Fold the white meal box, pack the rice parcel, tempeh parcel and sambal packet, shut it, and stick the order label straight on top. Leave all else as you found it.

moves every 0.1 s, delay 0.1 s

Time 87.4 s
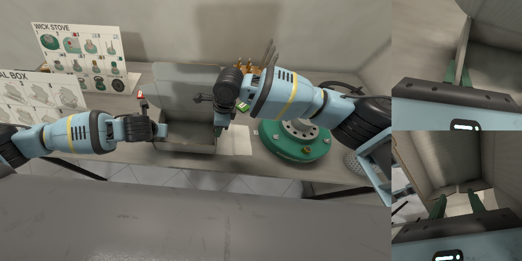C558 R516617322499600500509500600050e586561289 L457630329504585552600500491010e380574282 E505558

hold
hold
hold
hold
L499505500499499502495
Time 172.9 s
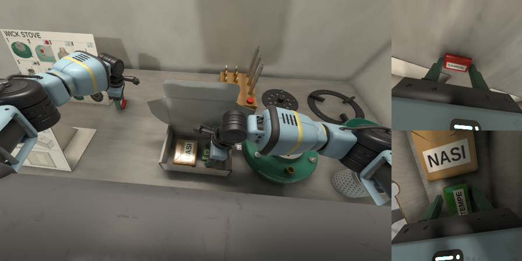C558 R506633302474596503510500600070e595574280 L401634371474597497509500400060e401559299 E505558

L500500500500500500497
R500498500500500499500 L500498500
R502490499499500494500 L500485499
R504481498499500489500 L502471497e485480497
R505474498499500486500e482476518 L506469486500501499500
R505473498498500484500 L511475473
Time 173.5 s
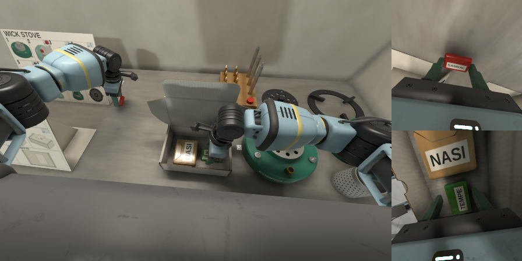C558 R507627301484599502510500600070e593571282 L401626370474597498509500400060e398555299 E505558

R506470498498500483500 L515479464500502500500
R506469497498500482496 L519482458500502500500
R507467496498502482500 L520483454499502500500
R508467495498503482496e475463514 L521483453499502499500
R509474492498508488500e488467508 L521483454499502499500e480489484
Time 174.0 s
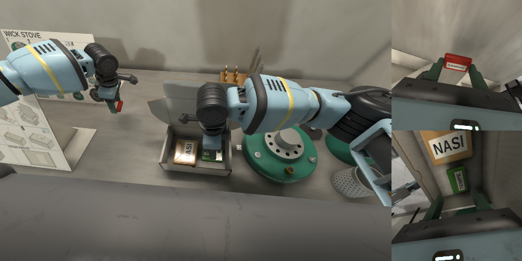C558 R511611299516599498512500599062e580557291 L410615349474596499505500400060e380547289 E505558

R509485488498514497500e506485500 L521484454499502500500
R510493485498517504500 L522484454499502500500
R510496485499518506500 L524484454499502500500
R509496486500518505500 L524483455499502500500
R510496488500518505497 L524484455499502500500
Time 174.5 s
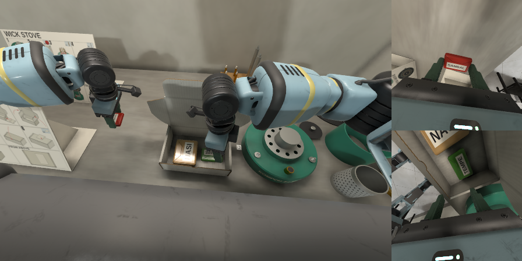C558 R516604292514599491541503591062e586550291 L422606322474596500501500400060e371543282 E505558

R511497490499518505497 L528486457499502499500
R513498493499518506500 L533490460499502499500e510495510
R514497497500518506500 L540496468499502500500e522496521
R515497499500518505500 L547501477500503500500e533500529
R516498502499518505500 L551504487e542503532
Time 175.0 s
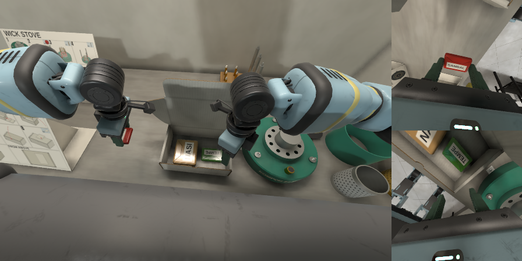C558 R524602289500599488568508573059e600552284 L441601303474597502496501400060e379541289 E505558

R517499503499518506500 L552507494499502500500e548505532
R517498504500518506500 L553508498499502500500e551506529
R517498503500518505500e525507479 L553509499499503500500e551508524
R517498504500518505500 L552508500500503499500e551507519
R517499504500518505500 L551510501e550508515
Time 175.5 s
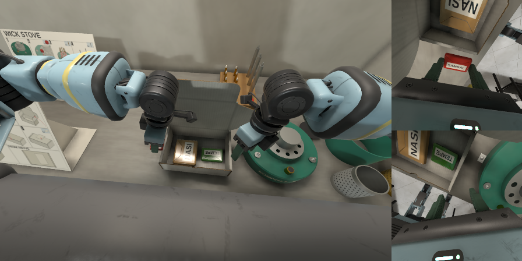C558 R533602291486599490587517546059e614554272 L469606301474596502492500400060e406544303 E505558

R517498504500517506500 L544510502500502500500e544508510
R517498504499518506500 L536508502e536505507
R517498505499518505500 L522504501501501499500e521503503
R517498504500518505500 L509502500
R517497504500518505500
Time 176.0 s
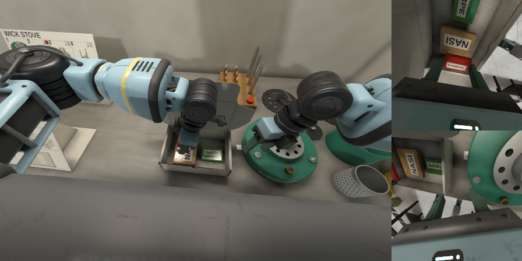C558 R542600293474596497595527515059e625554259 L485609302474597503490500401060e422547306 E505558

R517499504500517505500
R515499504500515505500
R512499503500513504500
R507499502500508502500
R503499501500503501500
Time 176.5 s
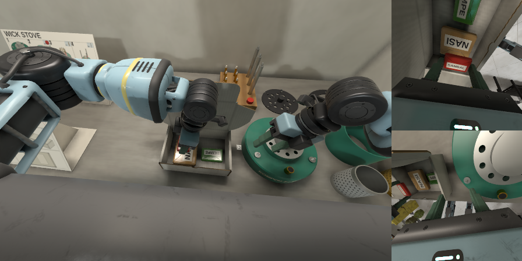C558 R549600295466594504594534491059e631553249 L485609302475597503490500401060e422547306 E505558

hold
hold
L500503500
L500517501
L501531502500501501500
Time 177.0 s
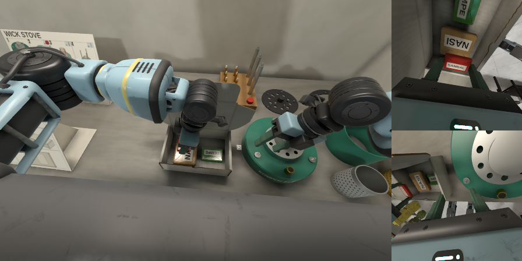C558 R550600295466594504593534491059e631553248 L485610302475597503490500401060e422547306 E505558

L501535502
L501531502500501500500
L500525501
L500517501500500500515
L500509500
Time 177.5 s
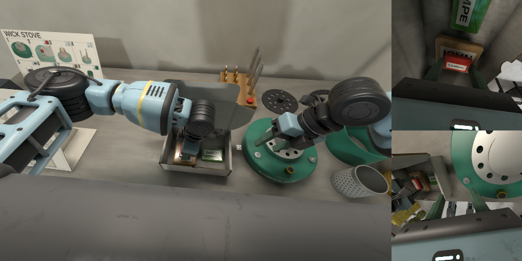C558 R550600295466594504594534491059e631553248 L485627302474596503489500401066e424557305 E505558

hold
hold
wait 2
L500497500
L500483499e498488502
L500466497500500499460e497479503
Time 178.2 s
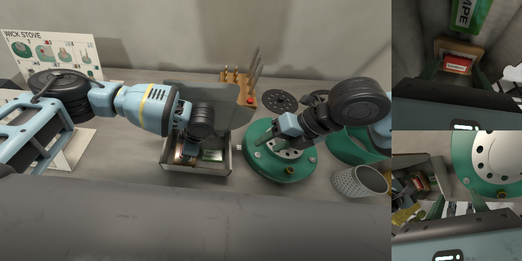C558 R550600295466594504593534491059e631553248 L485627302474596503489500401075e424557305 E505558

L501452495500499499460e495474503
L500448494499496499460e494474502
L500454492498490497460e492479500
L501464490497485495461e488486499
L501471490496482493500e487491498
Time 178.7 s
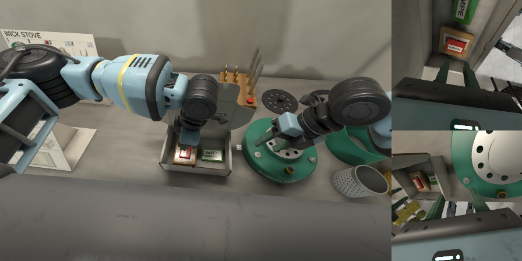C558 R550600295466594504593534491059e631553248 L485603299478597499498499400018e420544306 E505558

L501473490496481493500e486492498
R500500500 L501474491496482493500
L502474492497482493500
L502473497497482494500
L502473500496482494500
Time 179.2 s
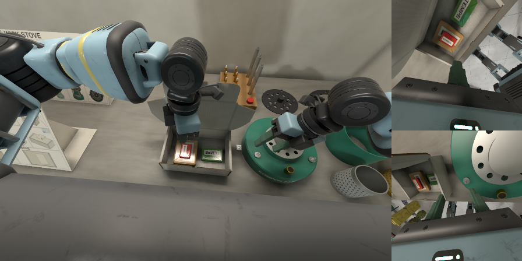C558 R550600295466594504593534491059e631553248 L486590295491599489528492404000e413541305 E505558

L502473505496482493500
L503474508497482493500
L503474511497482493500
L503475513497482493500
L503476514496482493500
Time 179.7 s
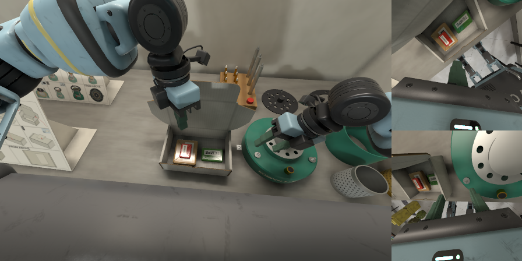C558 R550600295466594504593534491059e631553248 L487575298508598483556481419000e407537303 E505558

L503477515496482493500e491491496
L504477517497482493500
L504477517497482494500
L505478518497482494500
L505480518497482493500
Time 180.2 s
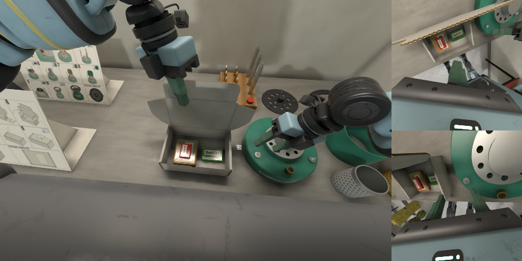C558 R550600295466594504593534491059e631553248 L489562306526595482577468444000e402533301 E505558

L506482520497482493500
L506485522497482493500
L506489524497482493500
L505492525497482494500
L505494522498485495500
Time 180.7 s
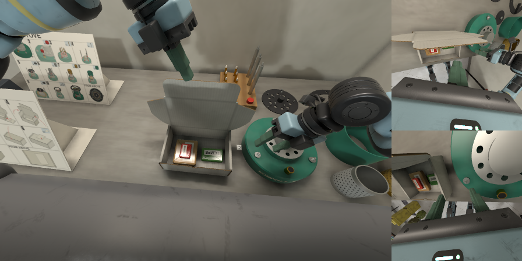C558 R550600295466594504593534491059e631553248 L492553318544589489586454477000e400532300 E505558

L504496517499489496500e498499499
L502498509499494497500e498499499
Le498499499
hold
hold
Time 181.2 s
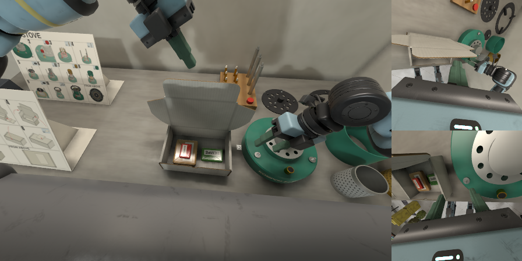C558 R550600295466594504593534491059e631553248 L494552324550586494586450490000e399531300 E505558

hold
R500500502 L500500502 B499500500
R499500504 L500500504 B497500499
R499500506 L499500505 B494499499
R499500508 L499500507 B492499499
R499500510 L499500509 B490499499
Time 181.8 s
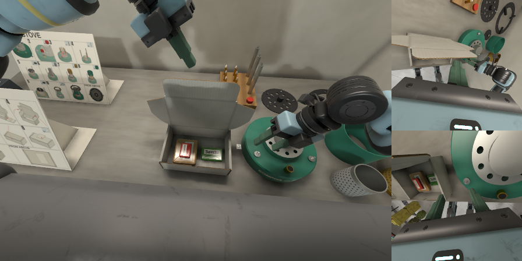C558 R549600297466594504593534491059e631553249 L494552326550586494586450490000e400531300 E505558

R499500513 L498500512500499500500 B488499498
R499499515 L497500513 B487499497
R498499515500499500500 L498500513 B486499497
R498500516 L498500515 B485499498
R498500517 L497500516501499500500 B484499498
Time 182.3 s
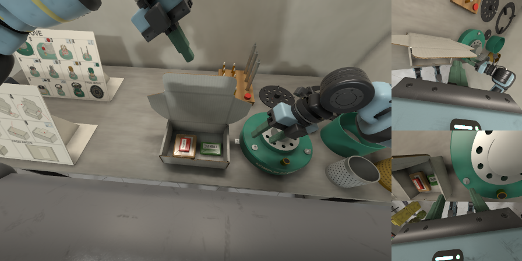C558 R548600304466594503594534491059e627555254 L493552333550586494586449491000e402532300 E505558

R499500516 L497500515 B484499497
R499500515501499500500 L497500515 B485499497
R499500516 L498500515 B486499498
R498500515 L498500514500499500500 B487499498
R498500513 L498500512 B488499498
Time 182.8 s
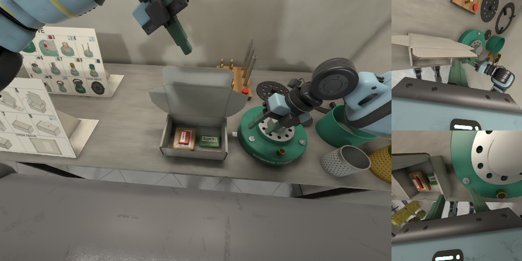C558 R548600312466594503594534492059e625555260 L491552340550586495586449491000e404532302 E505558

R499500511 L498500510 B489499498
R499500509 L499500508 B491499499
R499500506 L499500506 B494499499
R500500504 B497500499
R500501502 L500501502
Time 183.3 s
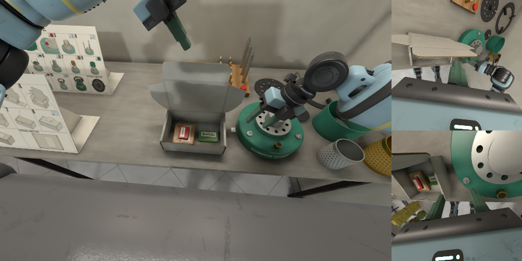C558 R547600317466594503594535492059e622556263 L491552345550586495586449492000e406532303 E505558

hold
hold
hold
hold
L500510499
L500520499500501501500
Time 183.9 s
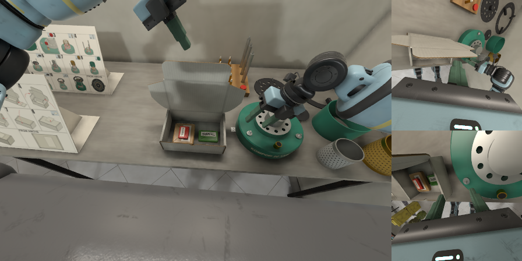C558 R547600318466594503594535492059e622556263 L491552345550586495586449492000e406533303 E505558

L500521499
L500516500
L500510500
L500507499
L499504495
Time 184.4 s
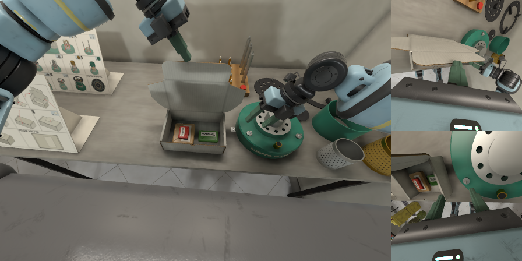C558 R547600317466594503594535492059e622556263 L491561345550587495586450491000e405537303 E505558

L499504491
L499505488
L498506486
L498508486
L498510486
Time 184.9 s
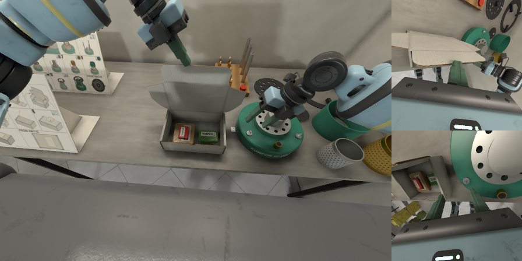C558 R547600318466594503594535492059e622556263 L490561340550586495586450491000e401538301 E505558

L498513485
L498516485e490504496
L498521486
L498526487
L498533490
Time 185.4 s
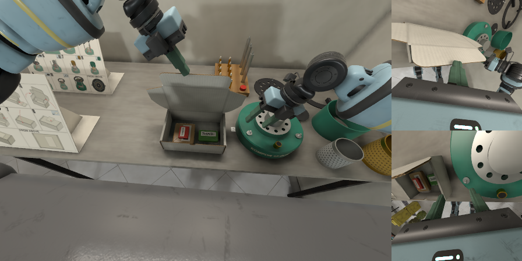C558 R547600318466594503594535492059e622556264 L489564332551586496585449491000e395540300 E505558

L499532494
L499528496
L499526499
L499526503
L500525507
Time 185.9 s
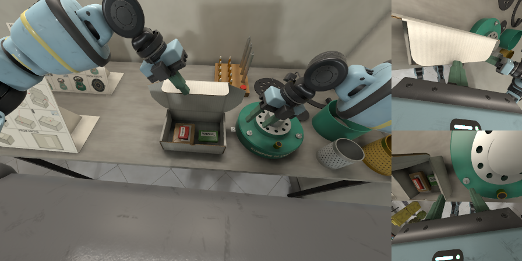C558 R547600318466594503594535492059e622556263 L489578328550586495586450491000e393547298 E505558

L500523510
L500521512
L500517514e505503502
L500514515
L500511514
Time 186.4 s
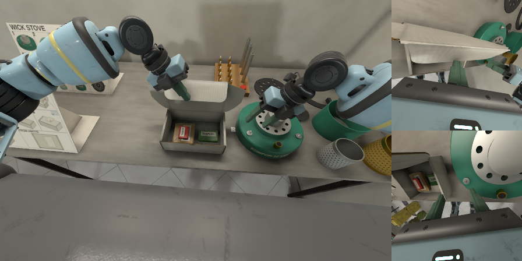C558 R547600317466594503594534492059e622556263 L490588333550586495586450491000e395551298 E505558

L500509512
L500505508
R500499501500499500460 L500503501
R500496500503496501460 L497501485
R500492500507492502460 L493500470501500500500
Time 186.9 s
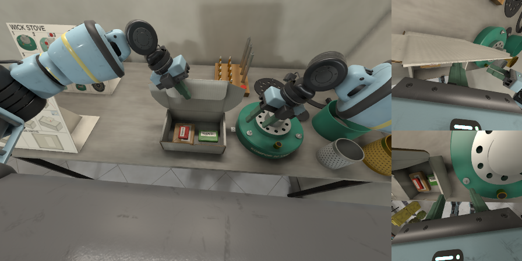C558 R547600318466594503594534493051e622556263 L490591338550586495586450491000e397552299 E505558

R500490500509488503463 L487499463503504499500
R499488500510486504500 L481499464506508498500
R499487500510486504500 L476500479509511497500
R500487500511486504500 L474500494511513496500
R500488501511486504500 L475500502511514496500e477500482
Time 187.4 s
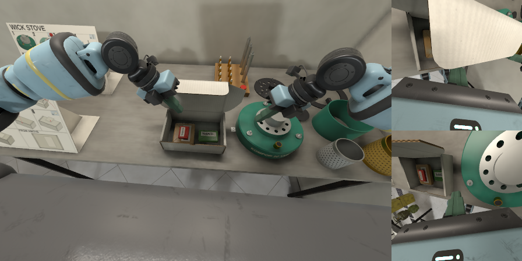C558 R547594317458590510590539522000e625555258 L481590322552585498582449475000e381554289 E505558

R501490502511486504500 L475501502511515496500
R501491504511485504500 L474501503511515496500
R501493505511486504500 L474501502511515496500
R500496507511486504500 L474500503512515496500
R501498508510486503500 L475501503512514496500
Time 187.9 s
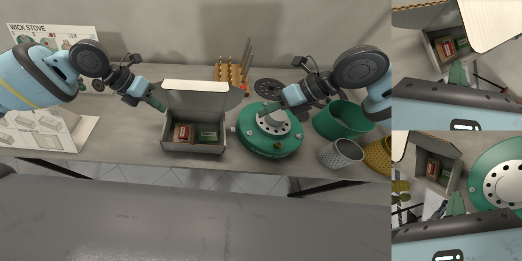C558 R547589319448584516577537552000e628556255 L467591323559581500567451444000e370555279 E505558

R502501510511486503500 L475501503512514495500
R502502512511486504500 L475501503512515496500
R502503512511485504500e499505500 L477501506512515496500
R501503512511485504500e498504502 L481500511512514496500
R501504512511486503500 L485501516511514496500
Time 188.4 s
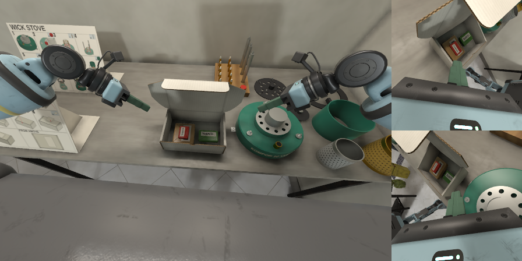C558 R548589324439578516559530575000e627558254 L455591325565576501547461421000e364555271 E505558

R502504513511486503500 L487500520511515496500
R502503513511486504500 L490501522512515496500
R502503513511486504500 L491500523512514496500e508503510
R502504512511486503500 L491501524512514496500
R502503512511486503500 L492501524512515496500
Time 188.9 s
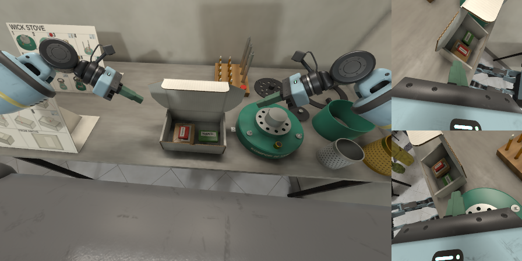C558 R549591331430570513534517592000e625562257 L448591336571570498521476405000e366558273 E505558

R501504513511486503500 L496503523512515496500
R499503514510487503500 L499505523512514496500
R491502517507491502500 L502506519510511497500
R484501518503496501500 L502505515508508498500
R488500512501499500500 L501503508504505499500
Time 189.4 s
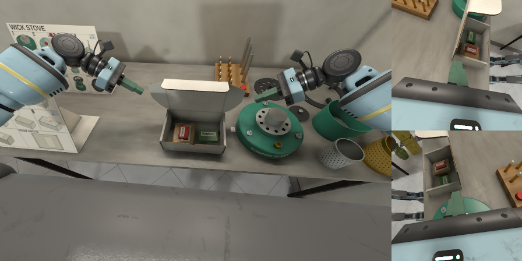C558 R548593338424564508511501599000e619567263 L447593348576565493494496400000e374562281 E505558

hold
hold
hold
R495500502500499500500 L507498501500498500500
R491500504 L512497502
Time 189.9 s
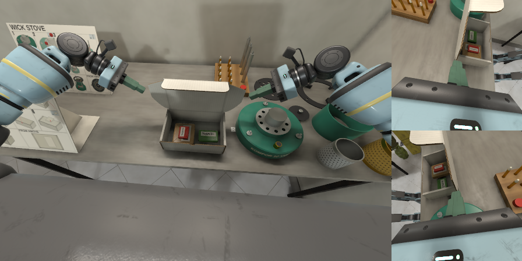C558 R545593341424564508510500599000e616567266 L447593350576564492490500401000e376563283 E505558

R491500504500499500500 L512497501
R494500501e498497503 L508499500
R495500496 L505500495
R496499491 L502500490
R496499488 L502500487
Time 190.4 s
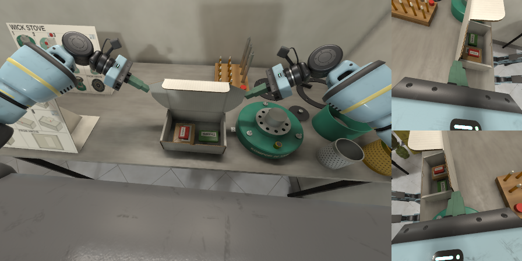C558 R541593341424564507509500600000e615567267 L452593349576565493491500400000e376563282 E505558

R495499486 L503499486
R493499485 L505499485500500499500e490497491
R489499485 L507498484
R485498484 L512498483
R481498484500499501500 L516498482
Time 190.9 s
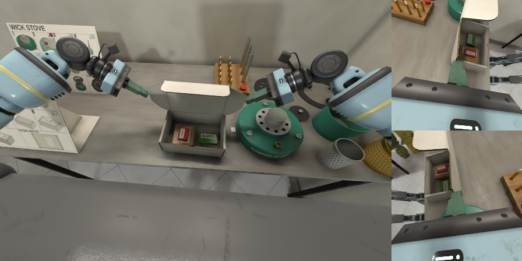C558 R539592334424565507509500600000e618567263 L452592341576565494492500400000e371562278 E505558

R479499486 L519499483
R479499489 L519499485
R477499492 L521498488
R477500494e494500507 L522498491
R482500497e495498507 L517499495
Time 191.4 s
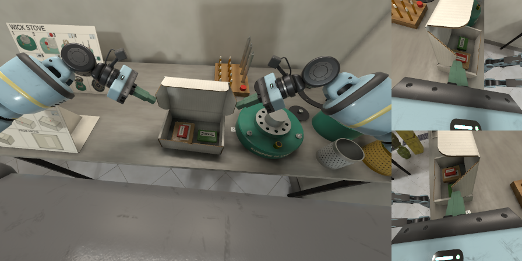C558 R528592328424564507509500600000e617568265 L462592333576564493492500400000e371563278 E505558

L507500499
R510500501 L490500503
R525500503 L476500507
R530501506 L471501511
R528501510 L473501514
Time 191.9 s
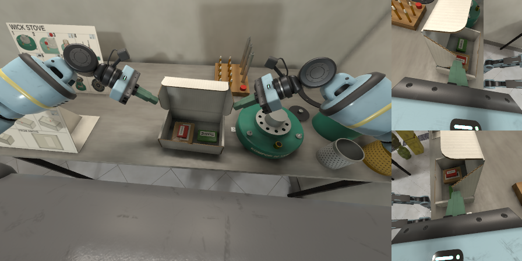C558 R532592328424564507509500600000e619567263 L459591335576564493492500400000e370563277 E505558

R525501516 L478501520e502496503
R521501520 L483502523
R511500514 L491501516
R504501505
hold
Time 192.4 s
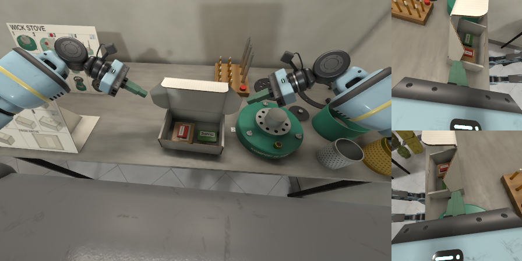C558 R542592335423564506508500600000e618567263 L450592343577564493491500400000e372562279 E505558

R500500500
R499500502500501500510 L501500503500500500510
R496501509500503500500 L505501516500502501500
R493501516500505499540 L509502528501505501540
R492501521500504499500 L512501529
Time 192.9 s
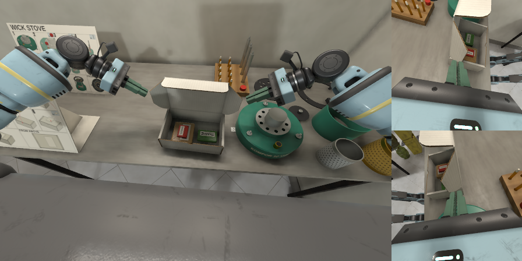C558 R541593338424564509511500599016e616567266 L452592348576564492489500401017e378563285 E505558

R493500521500502500536 L512501522500501500536
R491500511 L511500509
R489500500 L511500498
R487500492 L511499490
R485500489e503498498 L511499486
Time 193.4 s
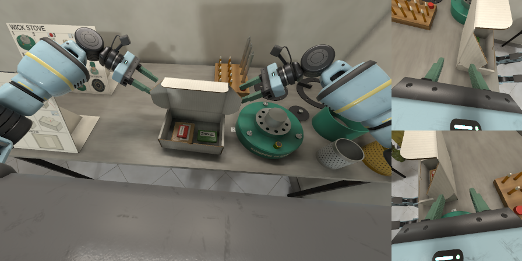C558 R536593344424564511514500599060e612568270 L457593355576564490487500401060e384563289 E505558

R484499491 L513500486e493499496
R483499493 L514500489
R482500496 L516500491
R482500498 L517500494
R482500499 L518500494
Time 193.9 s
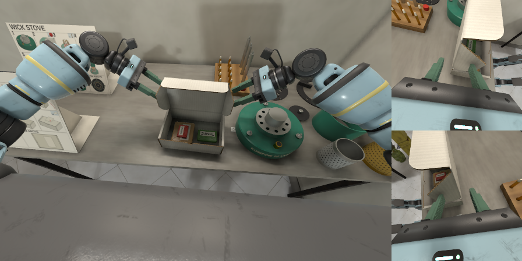C558 R527592340424564511514500599060e611567271 L465592348576565490487500401060e383563288 E505558

R482500499500500500489 L517500494500500500489
R482500501 L517500496
R484501503500500500482 L517500499500500499479
R487501506 L515501502
R489501507500500500484 L512501504500500500484
